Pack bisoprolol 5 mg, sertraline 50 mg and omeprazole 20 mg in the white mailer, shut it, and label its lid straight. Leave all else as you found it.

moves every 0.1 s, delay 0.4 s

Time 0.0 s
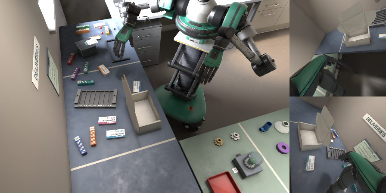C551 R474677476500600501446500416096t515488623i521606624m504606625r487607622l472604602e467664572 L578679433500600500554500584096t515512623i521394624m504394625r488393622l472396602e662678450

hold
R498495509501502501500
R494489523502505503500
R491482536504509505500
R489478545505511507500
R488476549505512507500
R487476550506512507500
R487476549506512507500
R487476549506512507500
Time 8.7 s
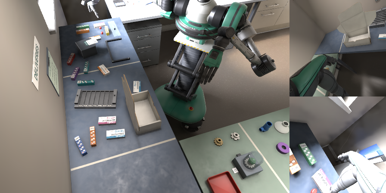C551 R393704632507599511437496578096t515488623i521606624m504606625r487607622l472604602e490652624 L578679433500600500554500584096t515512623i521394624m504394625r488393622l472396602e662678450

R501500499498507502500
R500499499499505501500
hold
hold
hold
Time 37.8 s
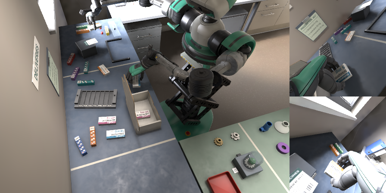C551 R404697569500600501432499574042t515516624i521573625m504573625r488571622l472590609e502648582 L487711455500600500600500503042t515484625i521427625m504427625r488428622l472430609e558644386

R522499473499480499500 L504495506500516500500
R521498473499480499500 L506498487500518500500
R522497473499480500500 L508499471500520500500
R522497472500479500500 L509500464501520500500e533505472
R522498473500480500500 L509500461501520500500r500503499e533506475
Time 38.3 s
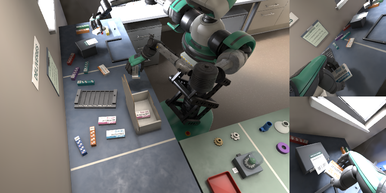C551 R416696555499600501411499545042t515516624i521573625m504573625r488571622l472590609e511648590 L487697459500600500600500495042t515484625i521427625m504427625r488428622l472430609e559637386

R521498473499480500500 L509500461500520500500e533505478
R521498474499480499500t498508499r500498499e509502506 L508500462500520501500
R521498473499480499500e506502504 L508500462500520501500
R522499473500480500500e506504504 L509501461499520500500
R522497473500480500500 L508499461499520500500
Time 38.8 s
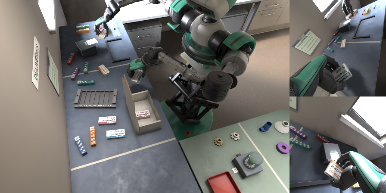C551 R427695541500600501401500511042t515516624i521573625m504573625r488571622l472590609e518649594 L491696446500600500593500462042t515484625i521427625m504427625r488428622l472430609e572639374

R522498473500480500500 L509500462500520500500
R522498473499480500500 L509500462500520500500
R521498473499480500500 L509500462500521500500
R521498473500480499500 L508500463499520500500
R522498473500480499500 L507500466499518500500
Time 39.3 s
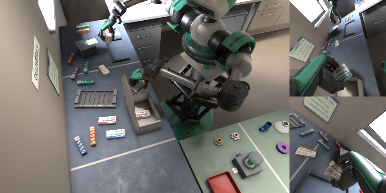C551 R438694528500600501403500475042t514516624i521573625m504573625r487572622l472590609e521650596 L496696426500600500574500433042t516484625i521427625m504427625r487429622l472430609e585644367

R522498473499480500500 L506500471500516500500
R522498473499480500500 L504500483500510500500e497499501
R521498473500480500500
R521498473500480500500 L500499500
R521498473499480499500
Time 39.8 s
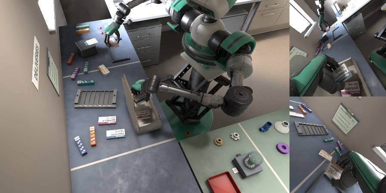C551 R450693514500600501418500443042t514516624i521573625m504573625r487572622l472590609e521649596 L500696407500600500547500412042t516484625i521427625m504427625r487429622l472430609e590650366

R522497473499480499500
R522498473500480500500
R522498473500480500500
R522498473500480500500
R522497473499480500500
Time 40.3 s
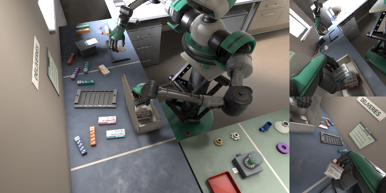C551 R461692500500600500443500418042t514516624i521573625m504573625r487572622l472590609e517648593 L501696403500600500539500408042t516484625i521427625m504427625r487429622l472430609e590650366

R522498473499480500500
R521498473500480500500t500508499m500498499r500498500
R521498473500480499500 Lt498491499r501502499
R522498473500480499500e479494481
R522498474499480500500
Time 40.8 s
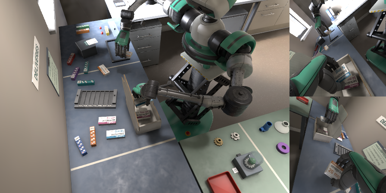C551 R473691486500600500476500403042t514516624i521573625m504573625r487572622l472590609e509648588 L501696403500600500539500408042t516484625i521427625m504427625r487429622l472430609e590650366

R520497476499482500500 Lt500491499r500501500
R517498479500484500500
R510498487500491500500
R504499495
hold
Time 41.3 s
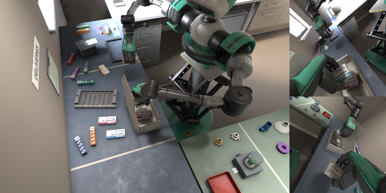C551 R484690472500600500511500401042t514516624i521573625m504573625r487572622l472590609e498646578 L501696403500600500539500408042t515484625i521427625m504427625r488428621l472430609e589650366

hold
hold
L499512502
L498524504500501499500
L497534503
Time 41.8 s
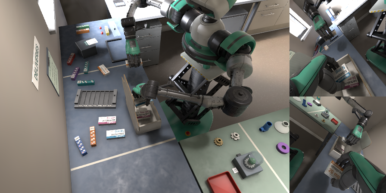C551 R489690467500600500526500403042t514516624i521573625m504573625r487572622l472590609e494645572 L501696403500600500539500408042t515484625i521427625m504427625r488428622l472430609e589650366

R500500500500499500500 L497536501
L497537500e497512502
L498535500e495511503
L498527500e498508502
L498519500
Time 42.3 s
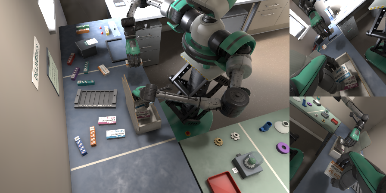C551 R489690467500600500525500403042t514516624i521573625m504573625r487572622l472590609e494645572 L500704404501600500538500408042t515484625i521427625m504427625r488428622l472430609e588653366

L499515500
L499512500
L500508499t501490499m500503499
hold
hold
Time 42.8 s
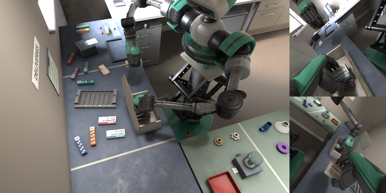C551 R489690467500600500526500404042t514516624i521573625m504573625r487572622l472590609e494645572 L499720404501600500538500408042t515484625i521427625m504427625r488428622l472430609e586659368

L500501500t501493499i500503500m500502499
L500501500500499501500t500498500i500501500m500501500r500501500
Lt500501500i500499500m500499500r500499500l500499500
L501498500t500501500i500499500r500498500l500498500
L502485500500500500500t500502500i500498500m500498500r500497500l500497500
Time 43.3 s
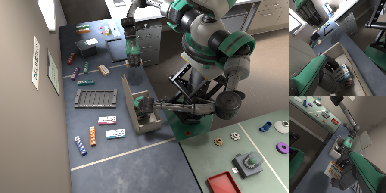C551 R489690467500600500526500404042t514516624i521573625m504573625r487572622l472590609e494645572 L499724404501600500538500408042t515484625i521427625m504427625r488428622l472430609e585660368

L503468501t500503500i500498500m500497500r500497500l500497500
Rt501508499m500498500 L504454502t500505500i500494500m500493500r500493500l500493500
L505450502t500509500i500489500m500489500r500488500l500483500e505479496
L504453501t500513500i500485500m500485500r500485500l500480498e504479497
R500500498 L505460499t500514500i500484500m500484500r500484500l500483496
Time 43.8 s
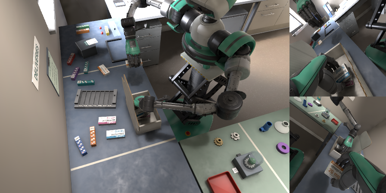C551 R489690467500600500526500404042t514516624i521573625m504573625r487572622l472590609e494645572 L499720404500600500539500408046t515486625i521425626m504425625r488425622l472428609e586660368

R503501486 L509475488t500509500r500489500
R506503472 L514488474
R509504459 L519496461
R510504451e479493456 L522496454e523498495
R511504448 L524495452e523496496
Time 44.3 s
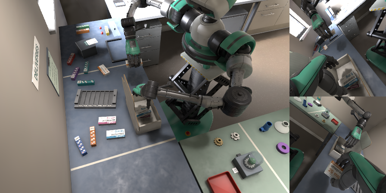C551 R489690466500600500526500403042t515516624i521573625m504573625r487571622l472590609e493645572 L501697404499600500539500408082t515502625i521406626m504406625r488406622l472405607e589651366

R511504448 L524495452e522496497
R512505449 L524496453
R511505449 L524496452
R510504448499501501500 L523495452
R511504448 L523495453
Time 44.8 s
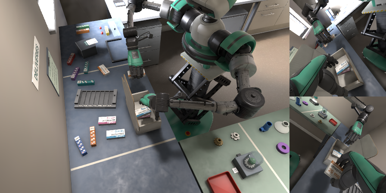C551 R494692444501600501527500404042t515516624i521573625m504573625r487571622l472590609e484643553 L512694383499600500539500408086t515504625i521403626m504403625r488402622l472403606e600649363

R511504449e503498448 L524495453
R511504451t499508499r500497499 L524495454e505496500
R509504456 L520495459e500495500
R507503464 L516496467
R504501479 L509498482
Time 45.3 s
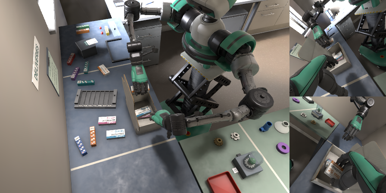C551 R500695417500600501526500403042t515516624i521573625m504573625r487571622l472590609e481643526 L524692359500600500539501408086t515504625i521403626m504403625r488402622l472403606e607649363

L503499494
hold
hold
hold
hold
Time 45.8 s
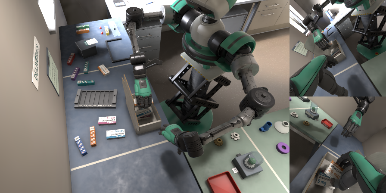C551 R504697400500600500526500403042t515516624i521573625m504573625r487571622l472590609e484643506 L532691342500600501539501408086t515504625i521403626m504403625r488402622l472403606e608648362

R498513501
R496527502
R495538502
R495539501500501500500t498508499r500499500e501516497
R497534500e501512497
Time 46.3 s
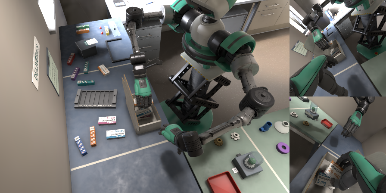C551 R504697400500600500526500403042t515516624i521573625m504573625r487571622l472590609e484643507 L532690342500600500539500408086t515504625i521403626m504403625r488402622l472403606e608648362

R498525499
R499519500
R499514499
R500509500
hold
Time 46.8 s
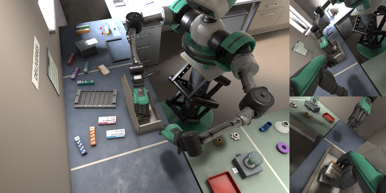C551 R502715400500600500525500403042t514516624i521573625m504573625r487572622l472590609e484650506 L532691343500600500539500408086t515504625i521403626m504403625r488402622l472403606e608648362

hold
R499501501t500506499i500497500
Rt500502500i500499500m500499500r500499500
Rt500499500i500501500m500501500r500501500
R500498501t500499500i500501500m500502500r500502500l500501499
R501487502t500498500i500502500m500502500r500502500l500502499
R502473501t500497500i500503500m500503500r500503500l500504499
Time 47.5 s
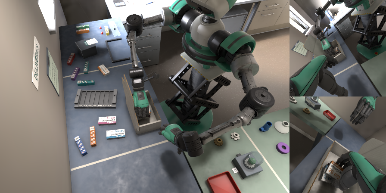C551 R501720400500600500525500403042t514516624i521573625m504573625r487572622l472590609e485654505 L532690343500600500539500408086t515504625i521403626m504403625r488402622l472403606e608648362

R503460501t500495500i500507500m500507500r500507500l500507498e499479502
R504456501t500490500i500512500m500512500r500513500l500508497
R505458501t501486500i500515500m500516500r500515500l500508496
R504467502t501486500i500515500m500516500r500517499l500507496
R502480501t501492500l500507496 L500500500
R500492500l499506497
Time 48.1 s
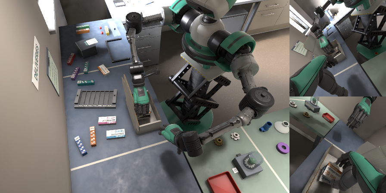C551 R502711401500600500525500403051t514512624i521578625m504578625r487577622l472593608e484650507 L532690343500600500539500408086t515504625i521403626m504403625r488402622l472403606e608648362

hold
Rl499503499
hold
Rt500499500i499502500m500494499r500499501l500499500
Rt500497500i497504500m500473492r500481499l501491504
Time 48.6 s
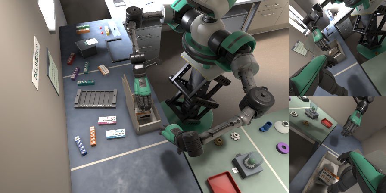C551 R503697401500600500525500403086t515496624i521597626m504597625r487597621l473601604e484643508 L532691343500600500539500408086t515504625i521403626m504403625r488402622l472403606e608648362

Rt500494499i495506499m501452471r502452481l504464505
Rt500493498i495506498m502457456r503447456l507441485
Rt500495499m501476464r502467450l506449460
Rm500494482r501490469l504475457
Rm501498493r501499490l501496472
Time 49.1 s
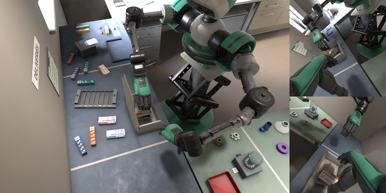C551 R503697401500600500525500403084t515495624i520600625m504587623r487592622l472600604e484643508 L532691343500600500539500408086t515504625i521403626m504403625r488402622l472403606e608648362

Rm501500495r500500498
Rr500500498
Rm500500498r500500498
Rr500500498l500501499
Rr500500498 Lt500501500i499498500m500509499r500503500
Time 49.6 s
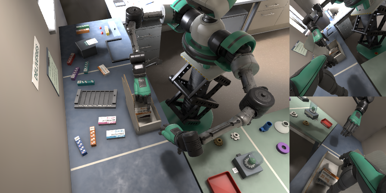C551 R503697401500600500525500403072t515488623i515606624m505544578r490540570l479538564e484643508 L532691343500600500539500408086t515504625i521403626m504403625r488402622l472403606e608648362

Lt500504499i497495499m500534488r500525496l501511503
Lt500506499i495493499m501545470r501550476l505540499
Lt500507498i495494498m502539459r502550452l507556475
Lm502519468r502528452l504541454
Lr501508474l501514457
Lt500501500i500499500m500502493l500500478
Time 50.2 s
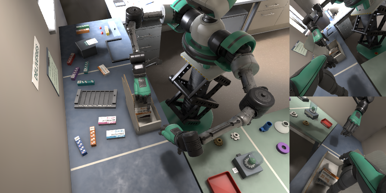C551 R503697401500600500525500403072t515488623i515606624m506543574r490540567l479539560e484643508 L532691343500600500539500408082t515505625i520401625m504417622r488411622l473406608e608648362

Lm500501494r500500498l501500495
Lr500499496l501500497
hold
Lm500500499 B498501499
B490504494
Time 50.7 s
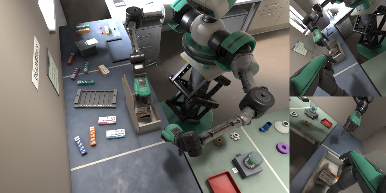C551 R503697401500600500525500403072t515488623i515606624m506543574r490540567l479539560e484643508 L532691343500600500539500408072t515512623i515394623m506456579r490461570l478461562e608648362

B479510487
B467516480
B458521476
B452523472
B450524471
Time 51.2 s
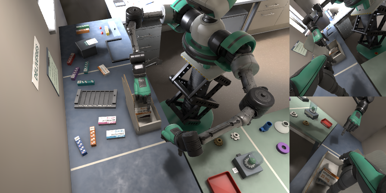C551 R503697401500600500525500403072t515488623i515606624m506543574r490540567l479539560e486643508 L532691343500600500539500408072t515512623i515394624m506456575r490460567l479461560e608648363

B453523471
B459520475
B468516480
B479510488
hold
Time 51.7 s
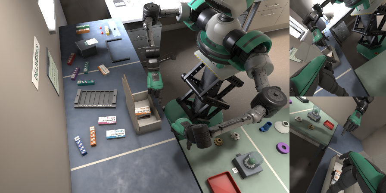C551 R521696412500600500516500401072t515488623i515606624m506543574r490540567l479539560e511643519 L544690351500600500530500405072t515512623i515394624m506456574r490460567l479461560e621648364

hold
hold
hold
hold
hold
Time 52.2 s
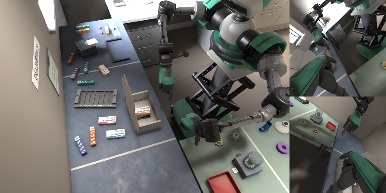C551 R533696417499600500510500401072t515488623i515606624m506543574r490540567l479539560e529643526 L552690355499600500525500403072t515512623i515394624m506456574r490460567l479461560e629648363

hold
hold
hold
hold
hold
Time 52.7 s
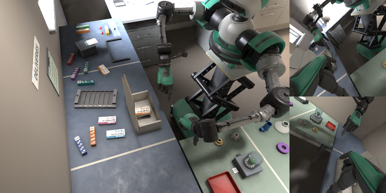C551 R532697417500600500510500401072t515488623i515606624m506543574r490540567l479539560e529643526 L551690355500600500525500403072t515512623i515394624m506456574r490460567l479461560e629648363

hold
R490491508498505500500t500501501i500494502 L495497500502494499500t500499501i500502501
R480481516496510501500t500507501i500487502 L490496500505488498500t500493502i500507502
R470472524494514501500t500512501i500483501 L486494500506484497500t500488502i500511502
R468469528494516501500t500514501i500488500 L485493500506482497500t500486501i500512501
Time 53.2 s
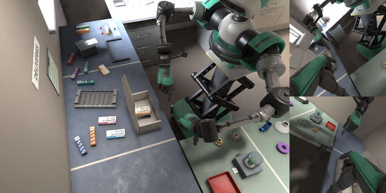C551 R531697417500600500510500401072t515488623i515606624m506543574r490540567l479539560e529643526 L551691355500600500525500403072t515512623i515394624m506456574r490460567l479461560e629648363

R465467529493517501500i500490500e502487535 L485492500507481498500i500512500
R466467528493517501500i500488500e504487533 L486493499507481498500i500510499
R466467528494517501500t500503498i500488500e505489530 L486494499507482497500t500496499i500510500
R466466528494517501500t500508500i500490500e506490527 L485493499507482497500t500491500i500512500
R465467528493517501500t500511500i500495500e507491526 L485494499507481497500t500490500i500512500
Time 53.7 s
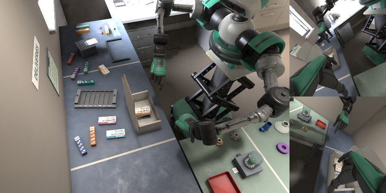C551 R521687425498600493492493401052t515499626i515588625m506543574r490540567l479539560e528640538 L546688355503600508544506410055t515501626i515406626m506456574r490460567l479461560e626648364

R465467526493517501500t500511500e507491522 L485492499506481498500t500491500i500505500
R469471520493517501500t500510500e506492516 L486494500506481498500t500491500i500504500
R473474511494517501500t500500499i500496500r500501499 L486494499507482498500t500501500
R478478497494517501500t500503499i500492498m500500497r500500497l500500498 L486493499507482497500t500497499i500509499m500500498r500500498l500500499
R483484484493518501500t500503500i499500500m500501500r500500499l500499500 L486494499507482497500t500497500i500501500m501500500r500500499l500500501
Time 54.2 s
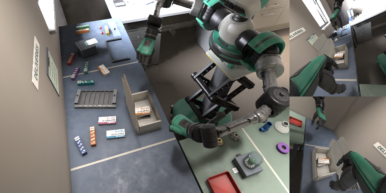C551 R502670439493598482463480409033t515511625i515573626m506543574r490540567l479539560e531634553 L538685355503598522571513431034t515489625i515424625m506456574r490460567l479461560e625648364

R490491469493518501500t500504500i500499500m500500501l500499500 L485494499507481497500t500496499i500502499m500500501l500500501
R495495458493518502500t500500501i500504501r500500501l500500501 L486494499507481498500t500497500i500497500m500500501r500500501
R500498449494518502500t500501500 L486493500507481498500e505495498
R502499445493517502500 L486493499507481497500
R502500443493517502500e504497438 L486493499507482497500l500500499
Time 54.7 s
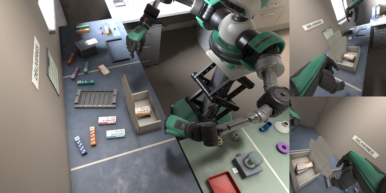C551 R489657441485595473438470427022t515519624i515568625m506543573r490540565l479539559e532630554 L531682356499594533590516460023t515482624i515431625m506457573r490460565l479461559e626648364

R502501445493517501500e509498436 L486494500506482497500
R502501451494515501500 L486494500506481497500
R503501461495512501500 L487494500507481497500
R502501477497508501500 L487493501507481498500
L486493501507482498500
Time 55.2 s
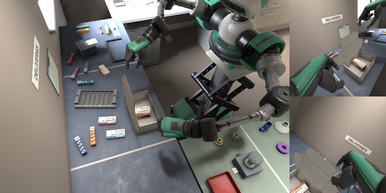C551 R487656416474591468421461453022t515521624i515572626m506543574r490540566l478539560e531627529 L523678355490590543599514494022t515479624i515428625m506457574r490460566l479461560e628647364

L486493501507482497500
L486493502507482497500
L487494501506482497500
L489495500505485498500
L493497500503491499500
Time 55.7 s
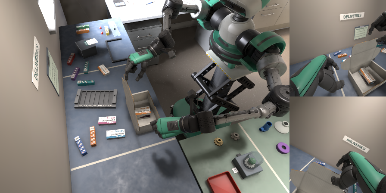C551 R488656400468589467414458471022t515521624i515572626m506543574r490540566l478539560e537628509 L516675355479585549596508528022t515479624i515428625m506457574r490460566l478461559e629645364

hold
hold
hold
R497507497t500505500i500494500
R494514494
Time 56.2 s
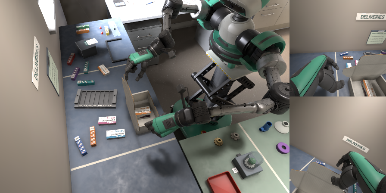C551 R488656400468589467414458471022t515521624i515572626m506543574r490540566l478539560e536628509 L509672356469581550585500552022t515479624i515428625m506457574r490460566l478461559e627642364

R492519493i500494500
R491517493t500504500i500494500
R492517493500500501500i500494500
R493516493t499504500i500494500
R496511496t499504500i500494500
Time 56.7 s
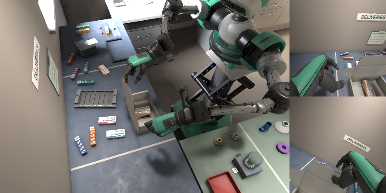C551 R486660399468589467414458471015t516525624i515567626m506543574r490540566l478539560e537630507 L509672356469581550585500552022t515479624i515428625m506457574r490460566l478461559e627642364

Rt500504500i501494500
Rt500504500i501493500
Rt500504500i501493499
Rt500504500
Rt500501500i500498499
